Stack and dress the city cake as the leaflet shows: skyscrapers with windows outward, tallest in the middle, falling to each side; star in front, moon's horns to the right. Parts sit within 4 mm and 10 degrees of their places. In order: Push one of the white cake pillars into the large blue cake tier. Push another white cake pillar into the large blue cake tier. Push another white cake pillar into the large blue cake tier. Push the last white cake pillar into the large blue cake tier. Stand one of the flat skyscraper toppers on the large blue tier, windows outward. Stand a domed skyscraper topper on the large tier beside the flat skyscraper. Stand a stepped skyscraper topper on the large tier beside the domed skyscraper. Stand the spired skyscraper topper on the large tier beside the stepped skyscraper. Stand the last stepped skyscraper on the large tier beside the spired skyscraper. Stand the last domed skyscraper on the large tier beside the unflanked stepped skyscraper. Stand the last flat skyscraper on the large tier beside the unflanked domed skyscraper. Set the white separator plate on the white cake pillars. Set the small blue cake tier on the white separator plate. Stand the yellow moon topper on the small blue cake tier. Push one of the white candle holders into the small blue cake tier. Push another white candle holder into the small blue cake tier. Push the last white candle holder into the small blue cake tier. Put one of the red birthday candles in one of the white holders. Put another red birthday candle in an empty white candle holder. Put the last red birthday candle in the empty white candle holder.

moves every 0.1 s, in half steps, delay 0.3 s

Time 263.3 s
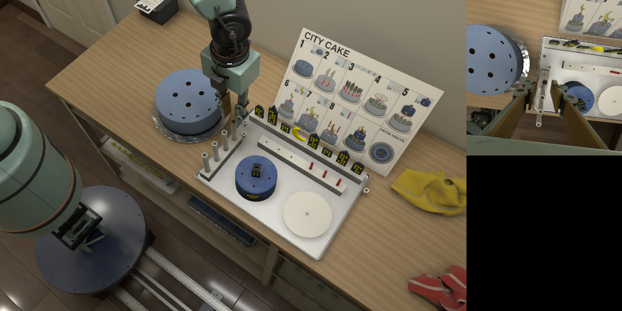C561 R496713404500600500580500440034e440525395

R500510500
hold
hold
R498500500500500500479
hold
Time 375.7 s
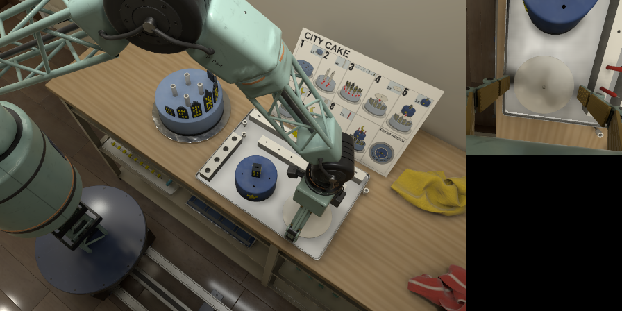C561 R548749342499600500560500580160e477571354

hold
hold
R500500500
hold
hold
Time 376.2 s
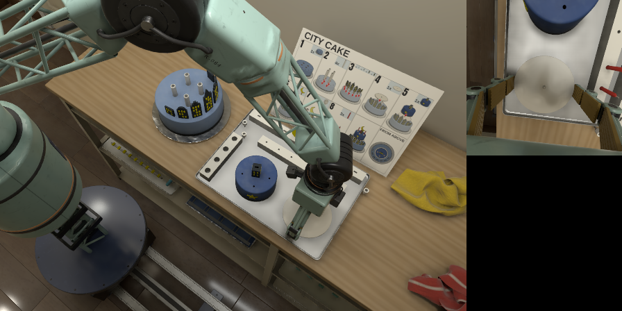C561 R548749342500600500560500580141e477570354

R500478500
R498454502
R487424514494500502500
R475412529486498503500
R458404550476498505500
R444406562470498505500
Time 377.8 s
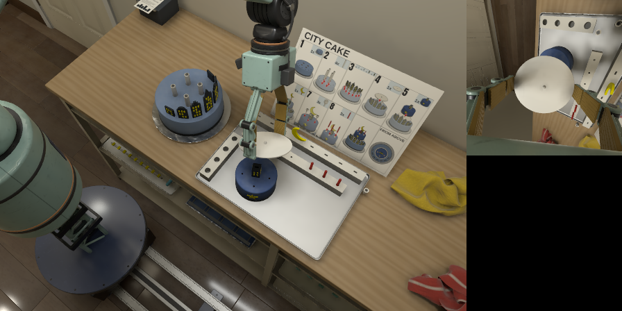C561 R515704379497584445557546568141e452537404

R443488566468508503500
R456498550476506503500
R473508529484506503500
R485514513
R494510504
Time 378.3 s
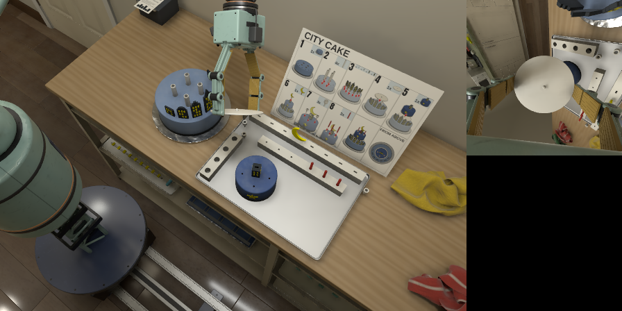C561 R498697399494563423561564547141e446543433

hold
hold
hold
R496480504502502500500
R489462514508502500500
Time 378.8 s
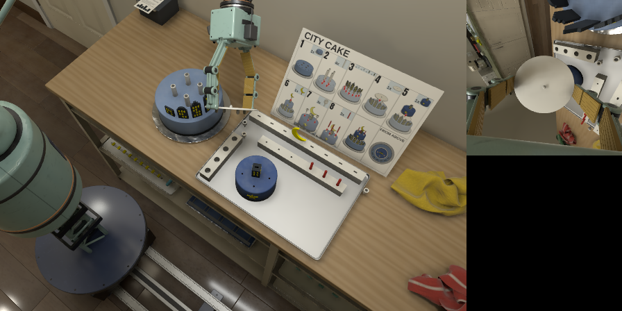C561 R495699402492559419561567543141e448548439

R471452529522506501500
R454458546534510501500
R440470558544514498500
R433486567550518494500
R429502571554522492500
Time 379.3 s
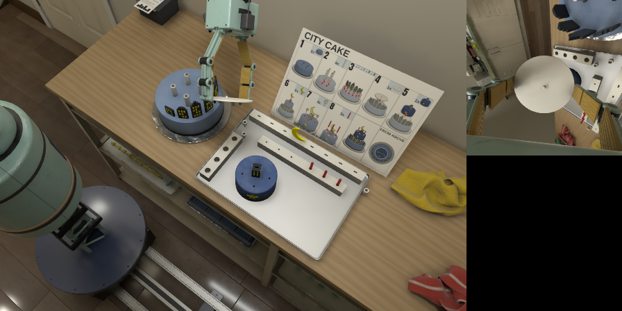C561 R491691406490566426562562548141e442541436

R431514573556524490500
R431528571557526488500
R433540569555528484500
R441556564551528484500
R448568554545524484500
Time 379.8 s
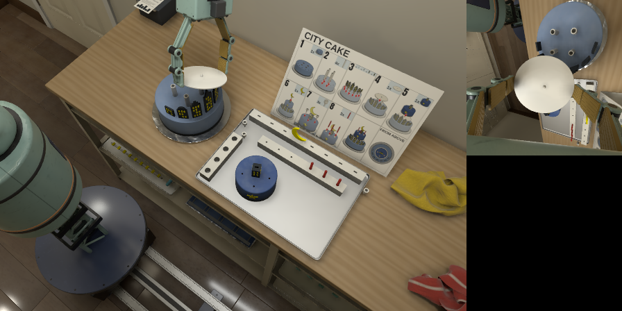C561 R473691424489592462575533558141e423519424

R465572537533518487500
R479566519520512493500
R492548508512506498500
R496530502
R496514500
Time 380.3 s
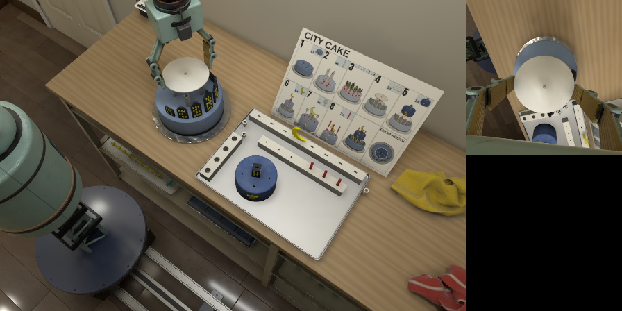C561 R460707438500600496587502548141e417514419

hold
hold
hold
hold
R500504500
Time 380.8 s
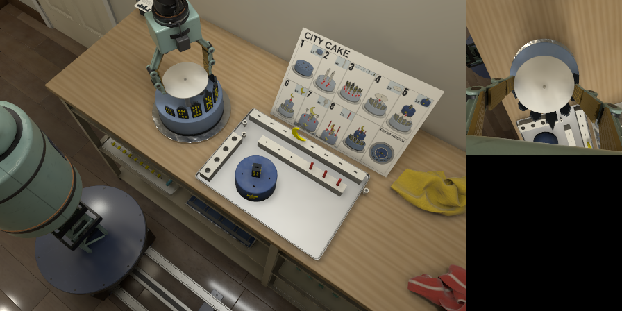C561 R459713438500600500588500547141e423518420

R500508500
R500512500
R500510500
R500510500
R500510500
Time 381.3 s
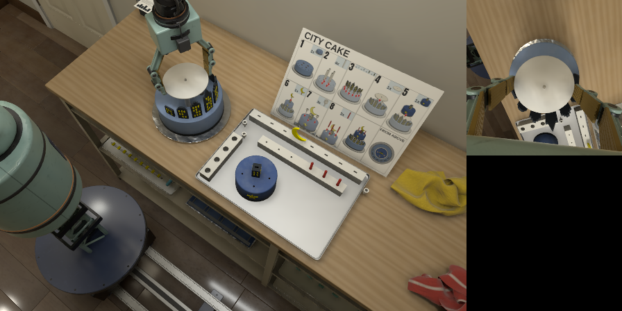C561 R460714438500600500588500547141e424519421

R500512500
R500512500
R500510500
R500508500
hold
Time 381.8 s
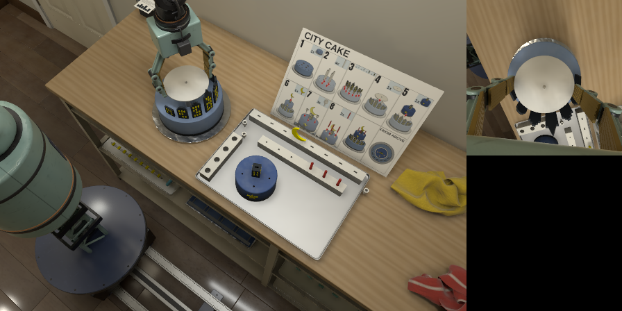C561 R460717438500600500588500547141e426520422

hold
hold
hold
hold
hold
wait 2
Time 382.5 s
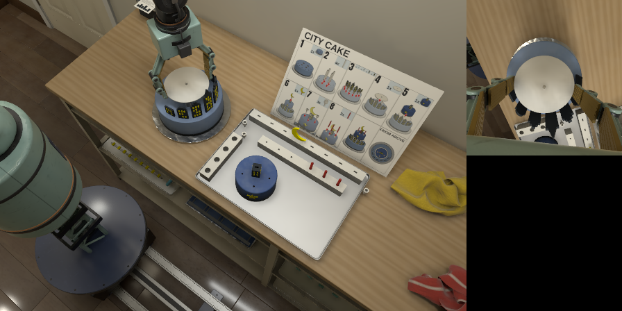C561 R460718438500600500588500547141e427521422

R500500500500500500509
hold
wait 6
R500480500
R502458496500502500500
R513438480500506500500
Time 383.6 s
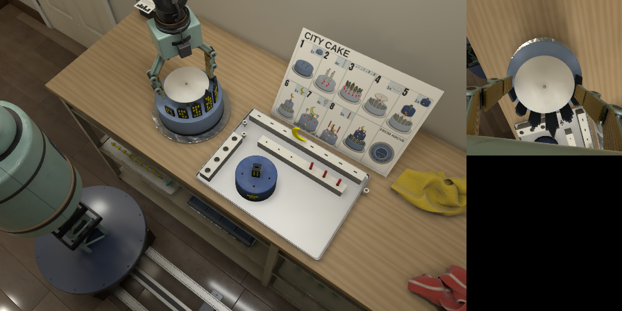C561 R460718438500600500588500547150e427521422

R530436461500510500500
R551448434500518500500
R565468412500526502500
R576490401500530502500
R578506397498530500496
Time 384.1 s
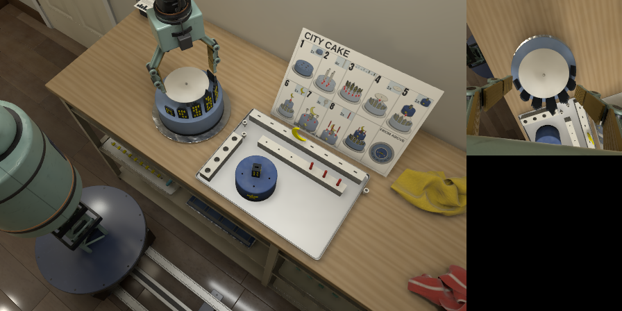C561 R464706433501600500591499542150e420514415

R576516397496528500500
R578524397496528498500
R576530397496530498500
R574534399496530498500
R574540401494528496500
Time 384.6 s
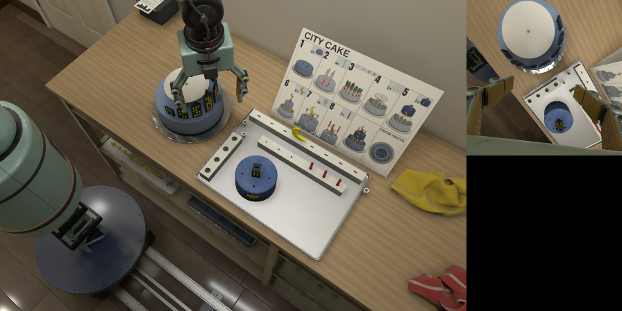C561 R483705407499600502598501518146e428516397

R574546403494526496500
R568550409496526496500
R559550418496524498500
R545546436496518496500
R532540455496512496500
